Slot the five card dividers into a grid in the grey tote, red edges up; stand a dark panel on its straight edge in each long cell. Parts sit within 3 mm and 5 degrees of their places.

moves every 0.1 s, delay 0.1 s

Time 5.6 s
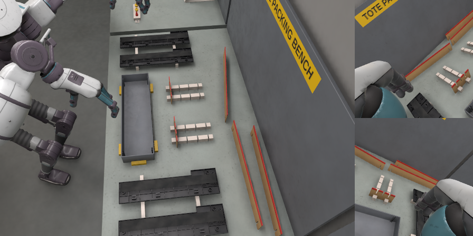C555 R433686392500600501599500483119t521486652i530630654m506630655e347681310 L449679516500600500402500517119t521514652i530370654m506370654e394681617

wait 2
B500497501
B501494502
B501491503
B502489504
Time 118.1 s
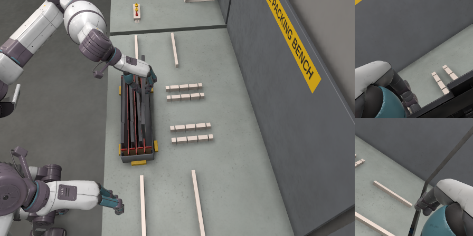C555 R445686309500600501599500512119t521486652i530630654m506630655e375690216 L467712432507600500401507488008t522454651i530426654m506425654e380680528

L500518499499497497500
L500523499
L500527500e499509503
L500527500
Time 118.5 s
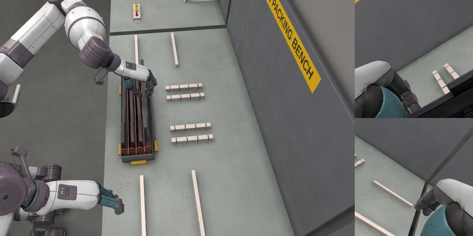C555 R445686309500600501599500512119t521486652i530630654m506630655e375690216 L467719432511599500402511484008t522454651i530426654m506425654e380683529

L500526500
L501524500500500501500
L502522500500500503500
L503521500500500503500
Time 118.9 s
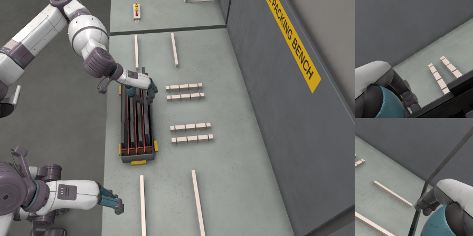C555 R445686309500600501599500512119t521486652i530630654m506630655e375690216 L467730432511599500402510484008t522454651i530426654m506425654e380688530

L502518500500500503500
L501515501e501504500
L501511500t502482494i499512496e500502501
L500509500e500503501
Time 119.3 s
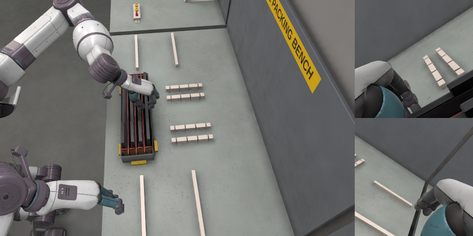C555 R446686309500600501599500512119t521486652i530630654m506630655e375690216 L468738432506600500401506484008t522454651i530426654m506425654e382691530

L499506500e500502501
hold
hold
L500501500
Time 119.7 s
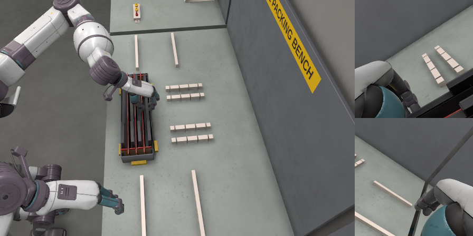C555 R445686309500600501599500512119t521486652i530630654m506630655e375690216 L468740432507600500402507484007t522453651i530426654m506424654e382691530

L500500500
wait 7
Lm500506498
Lt501492497i500506498m500503499
L499501500t500501500i500501500m500501500
Li500499500m500499500
L499502500t500501500
Lt500502500i500500499m500499499
Lt500503500i500499499m500499499
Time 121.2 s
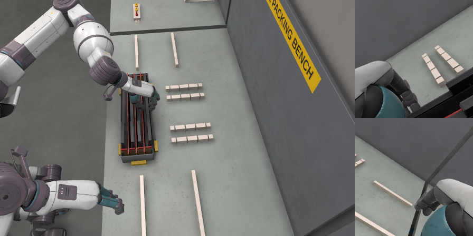C555 R445686309500600501599500512119t521486652i530630654m506630655e375690216 L468740432507600500402507484010t523453651i530423654m506422655e382691530

Lt500504501i500499500m500499500
Lt500505501m500499500
hold
Lt500506502
L500499500
L500495500t499507502
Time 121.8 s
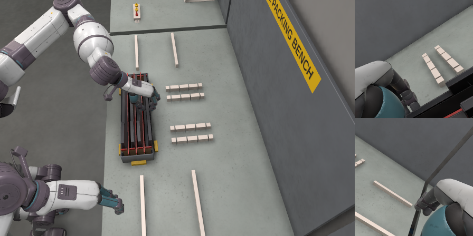C555 R445686309500600501599500512119t521486652i530630654m506630655e375690216 L468740432507600500402506484012t523454651i530422654m506421654e382691530

L500490500m500501500
L500484500t499505501i500501500
L501479500t500499500
L501476500t500499500
